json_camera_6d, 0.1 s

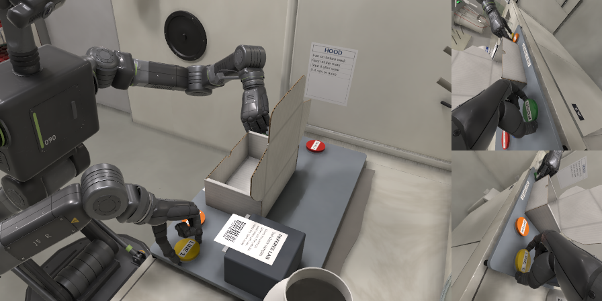R -76 191 742, 32 89 33, 65 -46 60, 30, tips 15 14 125, 15 75 125, 6 44 66, -10 40 59, -21 39 53. L 96 -37 1049, 38 81 46, 29 -57 77, 29, tips 15 -15 124, 15 -76 125, 6 -44 67, -9 -40 59, -21 -40 53. Base. Camera 1542, -1 -81 -59
{"right": {"position": [-0.076, 0.191, 0.742], "rotation": [-0.687, -0.021, 0.726, 0.653, -0.456, 0.605], "gripper": 0.030, "thumb": [0.015, 0.014, 0.125], "index": [0.015, 0.075, 0.125], "middle": [0.006, 0.044, 0.066], "ring": [-0.010, 0.040, 0.059], "little": [-0.021, 0.039, 0.053]}, "left": {"position": [0.096, -0.037, 1.049], "rotation": [-0.881, 0.160, 0.445, 0.286, -0.570, 0.771], "gripper": 0.029, "thumb": [0.015, -0.015, 0.124], "index": [0.015, -0.076, 0.125], "middle": [0.006, -0.044, 0.067], "ring": [-0.009, -0.040, 0.059], "little": [-0.021, -0.040, 0.053]}, "base": [0.000, 0.000, 0.000]}

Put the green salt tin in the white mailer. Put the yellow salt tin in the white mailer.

{"right": {"position": [-0.075, 0.189, 0.743], "rotation": [-0.690, -0.021, 0.724, 0.652, -0.454, 0.608], "gripper": 0.015, "thumb": [0.016, 0.031, 0.122], "index": [0.017, 0.062, 0.123], "middle": [0.006, 0.044, 0.064], "ring": [-0.010, 0.041, 0.057], "little": [-0.021, 0.040, 0.052]}, "left": {"position": [0.096, -0.049, 1.040], "rotation": [-0.881, 0.160, 0.445, 0.286, -0.569, 0.771], "gripper": 0.015, "thumb": [0.016, -0.030, 0.122], "index": [0.017, -0.061, 0.122], "middle": [0.006, -0.044, 0.064], "ring": [-0.010, -0.041, 0.057], "little": [-0.021, -0.041, 0.051]}, "base": [0.000, 0.000, 0.000]}
